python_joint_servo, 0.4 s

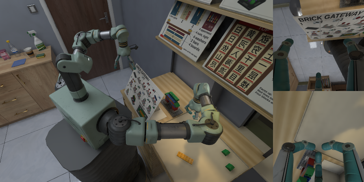R joints 81 53 -88 87 -127 102 27, 532 -364 108, 0 0 -100, -90 43 0, 20, tips 0 -18 133, 15 9 133, -15 9 133. L joints 112 37 -93 99 -112 120 -68, 483 181 336, 0 0 -100, 0 -100 0, 142, tips 0 82 147, 71 -41 147, -71 -41 147. Torso joints 368. Base. Camera -127 -508 944, 51 51 -70, 65 -76 -8
right.servo_j([1.412, 0.931, -1.528, 1.514, -2.214, 1.778, 0.474])
right.gripper.move(0.020)
right.move_thumb(0.000, -0.018, 0.133)
right.move_index(0.015, 0.009, 0.133)
right.move_middle(-0.015, 0.009, 0.133)
left.servo_j([1.961, 0.647, -1.622, 1.731, -1.954, 2.102, -1.191])
left.gripper.move(0.142)
left.move_thumb(0.000, 0.082, 0.147)
left.move_index(0.071, -0.041, 0.147)
left.move_middle(-0.071, -0.041, 0.147)
torso.move(0.368)
base.move(0.000, 0.000, 0.000)

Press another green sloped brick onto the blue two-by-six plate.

right.servo_j([1.397, 1.125, -1.613, 1.395, -2.093, 1.621, -0.402])
left.servo_j([1.961, 0.646, -1.623, 1.729, -1.954, 2.102, -1.192])
